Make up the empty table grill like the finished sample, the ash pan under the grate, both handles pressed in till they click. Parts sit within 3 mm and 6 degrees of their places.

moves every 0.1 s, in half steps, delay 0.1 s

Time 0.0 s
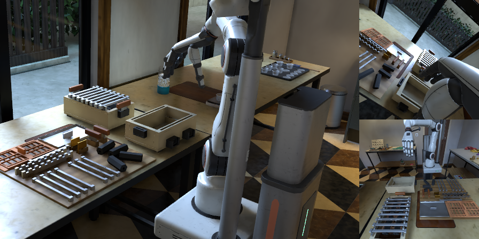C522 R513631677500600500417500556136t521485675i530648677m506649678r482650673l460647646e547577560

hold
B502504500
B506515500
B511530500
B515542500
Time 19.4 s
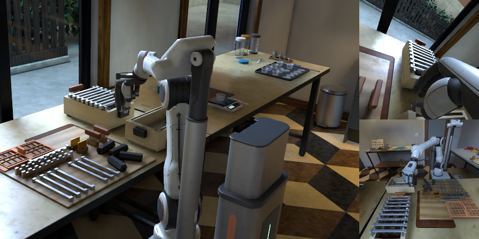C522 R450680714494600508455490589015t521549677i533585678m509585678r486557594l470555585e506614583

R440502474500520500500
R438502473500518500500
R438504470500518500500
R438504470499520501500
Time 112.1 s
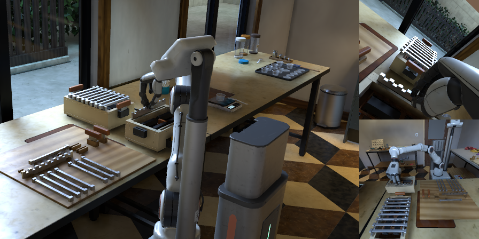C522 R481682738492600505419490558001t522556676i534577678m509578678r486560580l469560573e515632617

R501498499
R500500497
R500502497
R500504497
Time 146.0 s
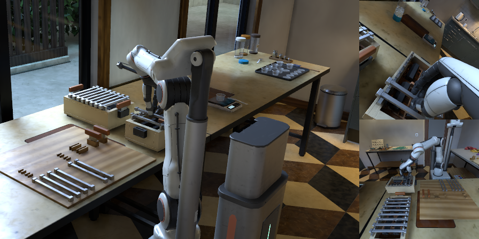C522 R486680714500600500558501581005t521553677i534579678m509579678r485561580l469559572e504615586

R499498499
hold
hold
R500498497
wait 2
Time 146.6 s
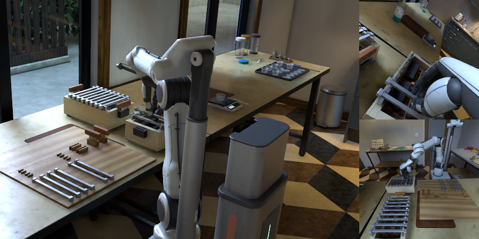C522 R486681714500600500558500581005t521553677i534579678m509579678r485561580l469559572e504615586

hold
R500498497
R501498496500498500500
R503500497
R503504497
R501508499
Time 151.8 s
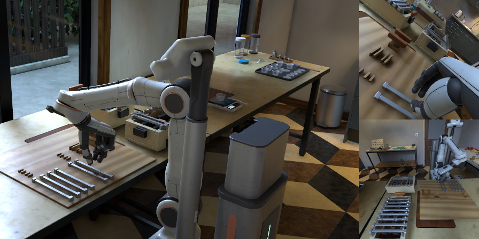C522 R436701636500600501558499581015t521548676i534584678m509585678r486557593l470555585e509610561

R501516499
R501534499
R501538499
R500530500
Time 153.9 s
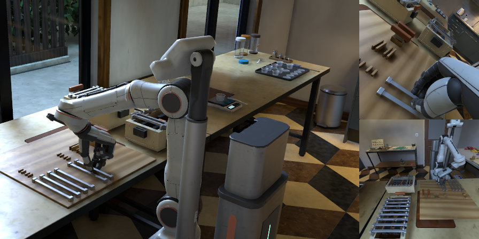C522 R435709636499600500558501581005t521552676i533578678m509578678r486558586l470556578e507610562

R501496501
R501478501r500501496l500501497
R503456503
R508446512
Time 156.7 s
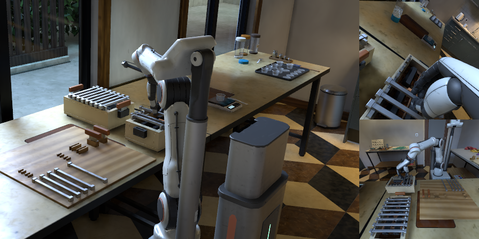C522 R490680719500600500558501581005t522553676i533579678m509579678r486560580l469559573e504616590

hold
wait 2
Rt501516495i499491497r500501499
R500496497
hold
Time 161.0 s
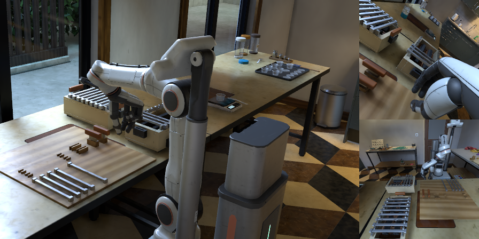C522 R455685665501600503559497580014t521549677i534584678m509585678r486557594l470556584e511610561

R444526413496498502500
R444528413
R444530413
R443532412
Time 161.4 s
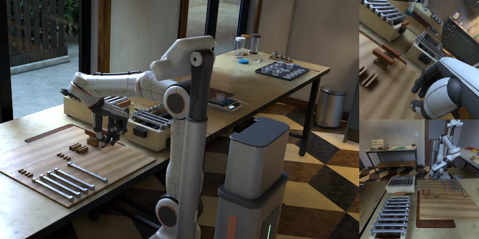C522 R442691646501600502559498581014t521549677i534584678m509585678r486557594l469556585e512610560

R447534418496498502500
R455536428
R467534447
R479530467
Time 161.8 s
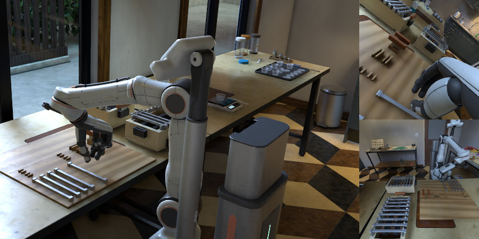C522 R432698631501600502558498581014t521549677i534584678m509585678r486557594l469556585e509610560

R490518485
hold
hold
hold
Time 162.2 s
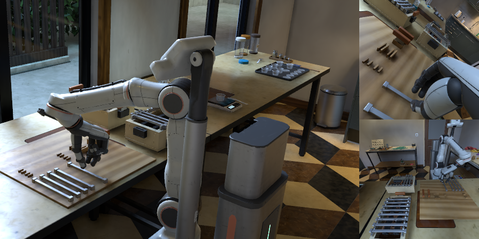C522 R431701629500600501558499581014t521549677i534584678m509585678r486557594l469556585e507610561

hold
hold
hold
R501500501
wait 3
R501516499
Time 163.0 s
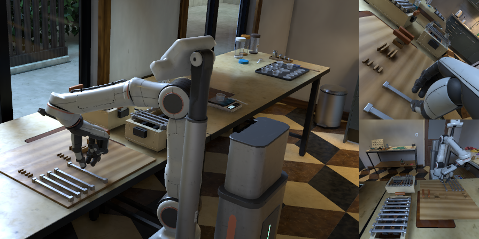C522 R431701629500600500558500581014t521549677i534584678m509585678r486557594l469556585e507610561

R500534497
R499538499
R500530500
R503518500
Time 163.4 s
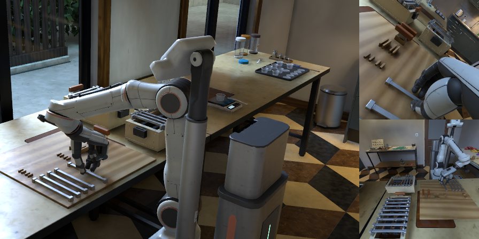C522 R430708629500600500558499581014t521549677i534584678m509585678r486557594l469556585e505610562

hold
hold
hold
Rt500505500i500496500m500495500
hold
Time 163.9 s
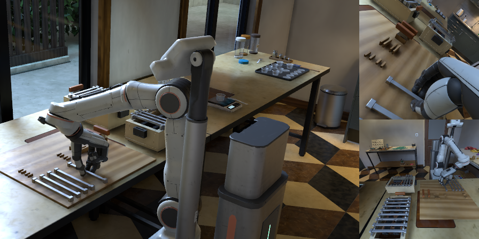C522 R430709629500600500558500581013t521549677i534584678m509584678r486557594l469556585e505610562

Ri500495500m500495500
Rt500507499i499500500m500500499
Ri500501500
Rt500505499i500498500m500498499
Rt501511496i499494498m500494498r500501497l501500497
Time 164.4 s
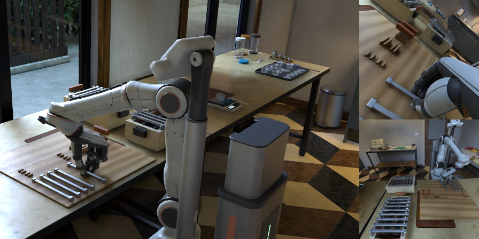C522 R430708629499600500558500581009t521551677i534582678m509581678r486557594l469556585e505610562

Rt502517494i498491497m500491497r500500496
Rt502519493i498492497m500491497r500500496l501501496
Rm499493497r500500496l501501496
Rm499493497r500500496
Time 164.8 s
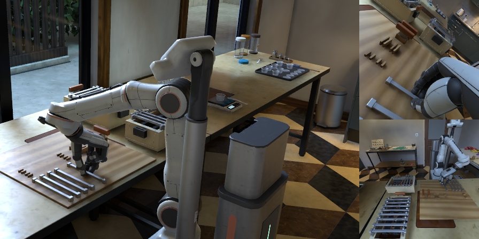C522 R430709629500600500558500581005t521552677i533579677m509578678r486557590l470556581e505610562

Rr500500496l501501497
Rr500501496l500501497
R503490503
R506472505r499501496l500501497
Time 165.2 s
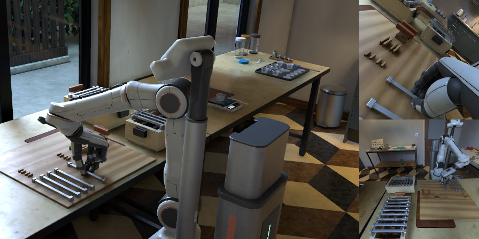C522 R430709629500600500558500581005t521553676i533579678m509578677r486558585l470558577e505610562

R512456519
R526452540r499501497l500501497
R539454558
R548456572r500502498l500501498
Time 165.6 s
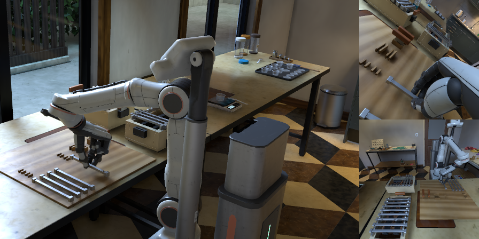C522 R434700635500600500558500581005t521553676i533579678m509579678r486558581l469559574e509610561

R552458579
R554462583
R554464583t501517494m500492496r499502499
R554466583
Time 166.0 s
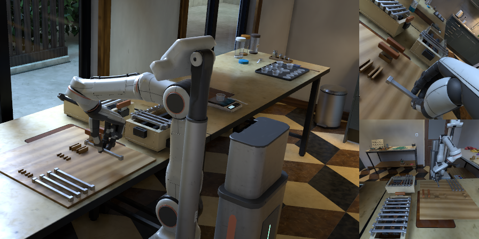C522 R446692652500600499558501581005t521553676i533579678m509579678r486560580l469560572e511610560

R554466583
R554468583
R555470584
R555472584
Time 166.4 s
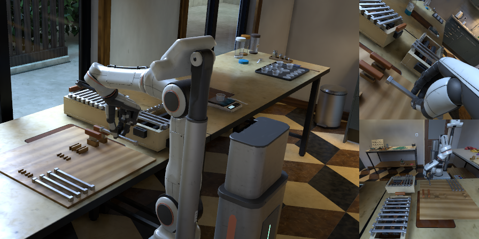C522 R458685670500600499558501581005t521553676i533579678m509579678r485561579l469560572e510610563

R554474583
R554474583503500500500
R555476584
R554478586
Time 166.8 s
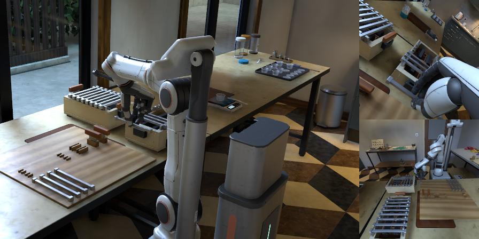C522 R470679688500600499558501582005t521553676i533579678m509579678r485561579l469560572e507611571

R556480587
R555482584
R555486584
R554490586
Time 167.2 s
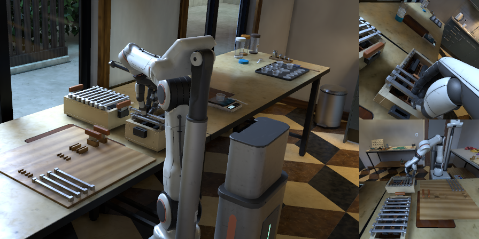C522 R483675707500600499558501581005t521553676i533579678m509579678r485561579l469560572e505614583

R551498580
R542506564
R530518544
R514528524
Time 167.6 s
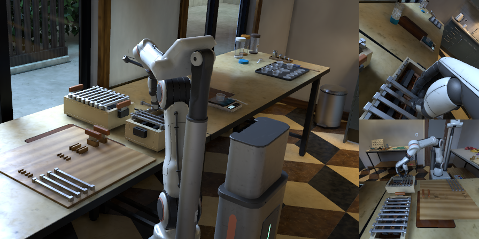C522 R493676723500600499558501582005t521553676i533579678m509579678r485561579l469560572e505618594

R503526508
hold
hold
hold
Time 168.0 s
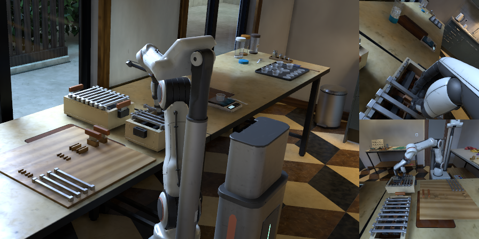C522 R494681725500600500558500581005t521553676i533579678m509579678r485561579l469560572e505618595

R500498497
R500498497
R500498494
hold
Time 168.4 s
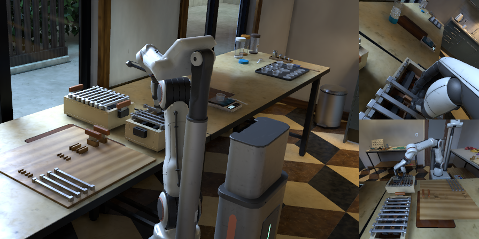C522 R494681725500600500558500581005t521553676i533579678m509579678r485561579l469560572e505618594

Rt501516495i499493498m499491496
hold
hold
R499496499501498499500
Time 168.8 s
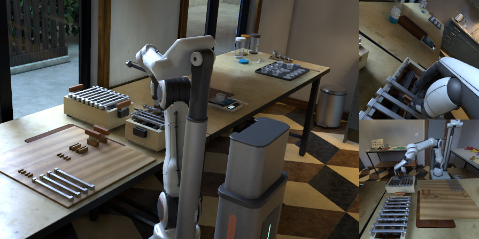C522 R494681724500600500558500581005t521553676i534579678m509578677r485561579l469560572e505618594

R497498497506494497500
R497500497506494497500
hold
R501502499
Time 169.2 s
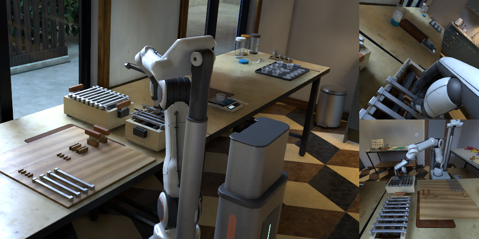C522 R494681725502600503555496583005t521553676i534579678m509578677r485561579l469560572e505617592

R501504499
R500506497
R500506497
R500506497
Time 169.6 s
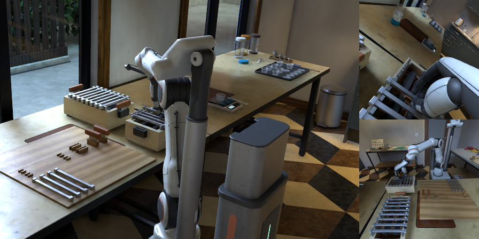C522 R494683724502600503555496583005t521553676i534579678m509578677r485561579l469560572e505617592

R501506499
R501506499
R500508497
R500506497
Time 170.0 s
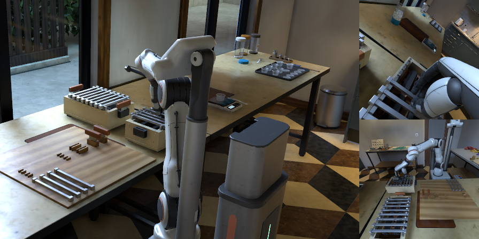C522 R494684725502600503555496583004t521553676i534580678m509579678r485561579l469560572e505617592

hold
hold
R500500497t500511497i499494498m499493496
R501500501t500504499i500498499m500497499
Rt500499500i500501500m500501500
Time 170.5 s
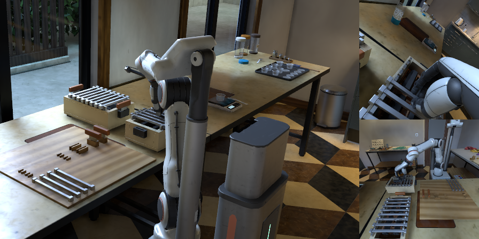C522 R494685725502600503555497583005t521553676i534579678m509579678r485561579l469560572e505617593

R503496503t500499500i500502500m500502500
R501476501t500498500i500502500m500502500
R500456497t500498500i500503500m500503500
R492454485t500498499i500503500m500503500
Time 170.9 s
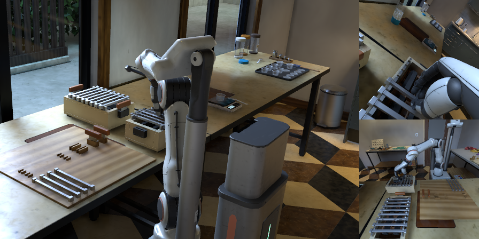C522 R494682725502600503555497583009t521550677i534581678m509581678r485561579l469560572e505617593

R482468470t500498500i500503500m500503500r500499502l500499502
R465484446m500502500r500497509l501497507
R455492428r500498506l502495507
R447500416r501496506l501499505
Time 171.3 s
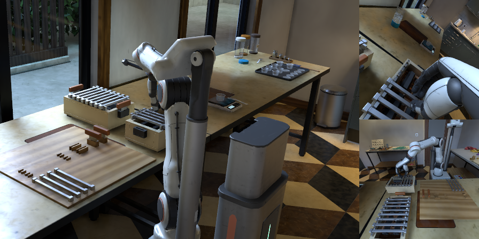C522 R489676717502600503555496583015t521548677i534585678m509584678r485559585l469557577e505614584

R444504410r501497505l500500504
R443508409497502500500l500500505
R441510407r500500503l501499504
R442512410r500501502
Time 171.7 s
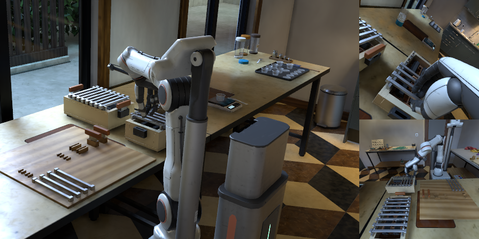C522 R476678698502600504556496583015t521548677i534585678m509584678r486555591l469556583e507611572

R442514410496500502500l501500501
R442516410r499501502
R442516410
R443518409
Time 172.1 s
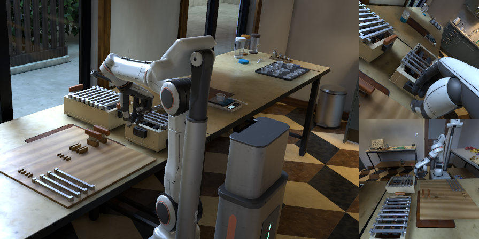C522 R463681679502600504556496583015t521548677i534585678m509584678r486556593l470556584e510610563

R443518409496502502500
R443520412
R443520412
R443522412
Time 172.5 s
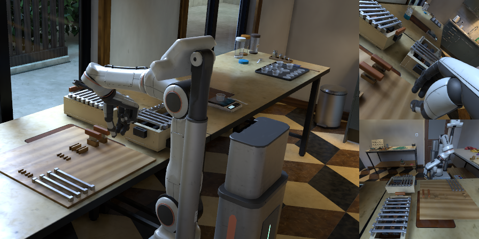C522 R450685659501600503557497582015t521548677i534585678m509584678r486557593l470556584e512610560

R443522412496500502500
R443524412
R443524414
R443528412496500502500
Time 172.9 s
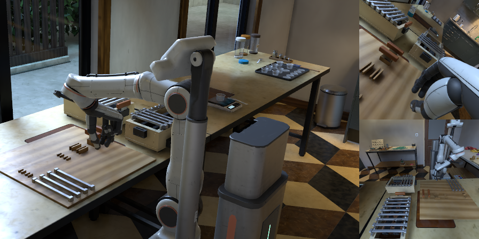C522 R438690640501600503557497582015t521548677i534585678m509584678r486557593l470556584e511610560

R444528413
R449530420496502502500
R454530430
R464530448496500502500
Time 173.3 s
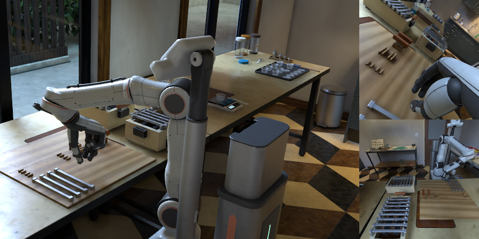C522 R426696622501600502558498581015t521548677i534585678m509584678r486557593l470556585e505610561

R478526465
R490516485
R497506494
hold
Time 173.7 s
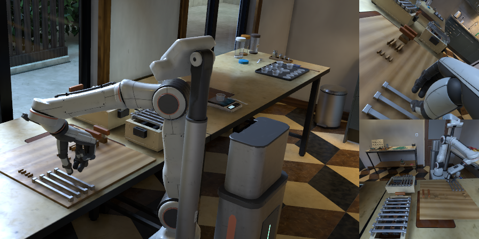C522 R421701616501600501558499581015t521548677i534585678m509584678r486557593l470556585e502611561

hold
R501498501
hold
R501498501
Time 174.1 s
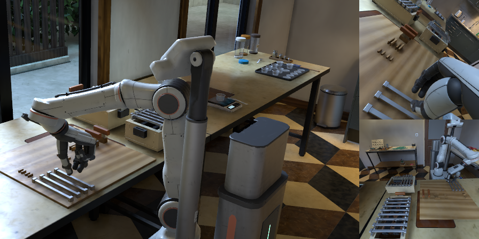C522 R421701616500600501558499581015t521548677i534585678m509584678r486557593l470556585e503611561

R502498504
hold
hold
hold
R500516500
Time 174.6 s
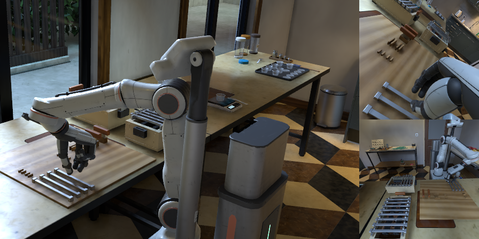C522 R421701616500600501558499581015t521548677i534585678m509584678r486557593l470556584e503611561

R500534500
R500538500
R503530500
R503516500
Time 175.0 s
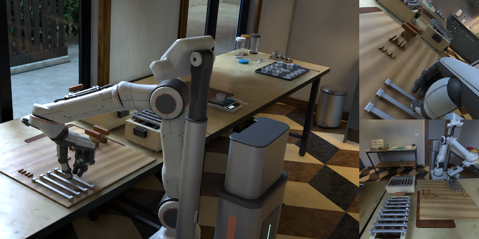C522 R421707616500600501558499581015t521549677i534585678m509584678r486557593l470556584e500611562

hold
hold
Rt500502500i500497500m500497500
Rt500504500i500495500m500495500
Ri500495500
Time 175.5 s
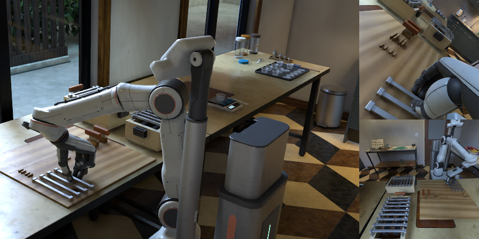C522 R421709616500600501558499581012t521550677i534583678m509583678r486557593l470556585e500611562

Rt500505500i500494500m500495500
R501502501t500503500i500494500m499500500
Rt501504499i499498499m500499499
Rt501511496i498496497m500496497r500501497l500500497
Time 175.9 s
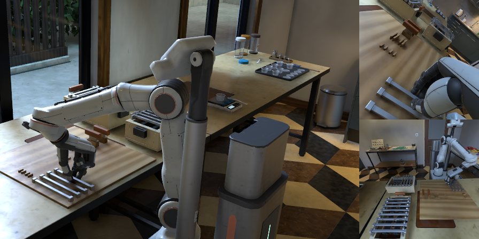C522 R421708616500600501558500581007t521551677i535578679m509580678r486557593l470556585e500611562

Rt502518494i498494497m500493497r500500496l501500496
Rt502519494i498492497m499492497r500500496
Rr500500496l501501496
Rr500501496
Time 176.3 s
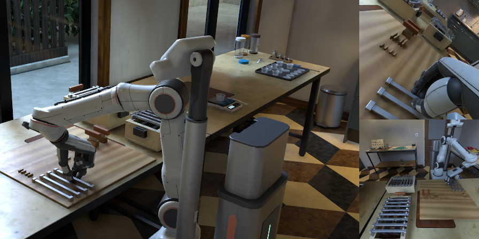C522 R421709616500600500558500581005t521552677i533578678m509579677r486557589l470556581e500611562

Rr500501496l501501497
Rr500501496l500501497
R501498501
R501478501r500501496l500501497
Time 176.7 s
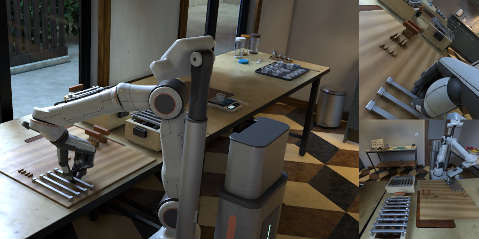C522 R421709616500600500558500581005t521552677i533579678m508579678r486558584l470558576e500611562

R503456503
R510444515r500501497l500501497
R521444530r499502498l500501498
R534452551
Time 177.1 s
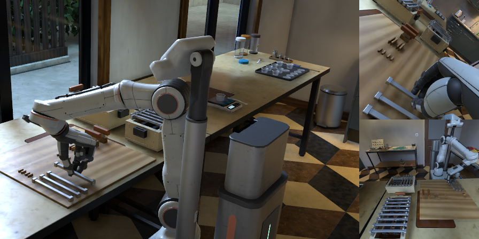C522 R422700618500600501558500581005t521553677i533579678m508579678r486558581l469559573e504610561

R546458570
R554462580r500502499
R555466584500500500500
R557472586
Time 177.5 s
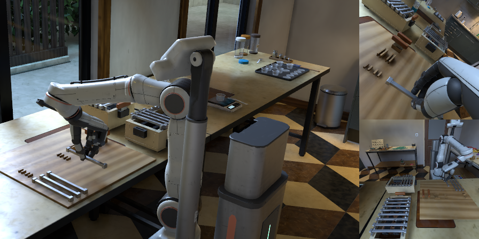C522 R432691633500600500558501581005t521553677i533579678m508579678r486561579l469559572e510610560

R558474587
R557474586
R557476586
R558478590
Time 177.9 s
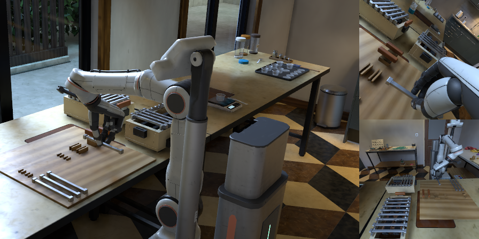C522 R445686652500600499558501582005t521553677i533579678m508579678r486561579l469559572e512610560

R558480587
R557480586
R558482587
R557484588
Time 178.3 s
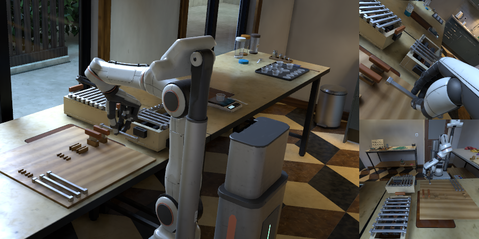C522 R458681671500600499558501581005t521553677i533579678m508579678r486561579l469559572e509610564

R557484588
R557484588
R557486586
R558488587
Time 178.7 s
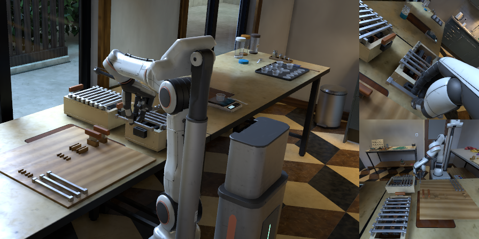C522 R471678690500600499558501581005t521553677i533579678m508579678r486561579l469559572e506611572

R558488590
R557490588
R557492588
R556494587
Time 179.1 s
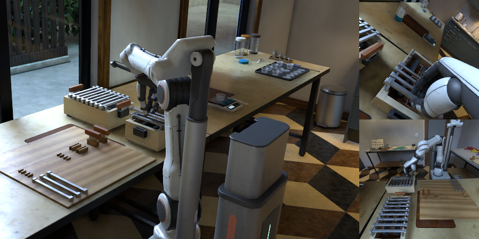C522 R484676709500600499558501581005t521553677i533579678m508579678r486561579l469559572e505614585

R557496586
R548502575
R540506562
R523516537
